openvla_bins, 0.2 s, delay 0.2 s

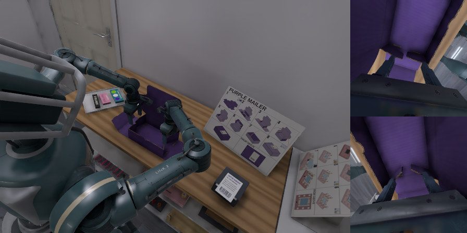R -31 109 969, -10 72 68, 54 -54 65, 70. L -214 7 1010, -7 70 71, -45 61 -65, 70. Base. Camera 821, 10 -73 -68

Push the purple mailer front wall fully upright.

128 128 128 128 128 128 163 128 138 139 128 128 130 162 128 128 128
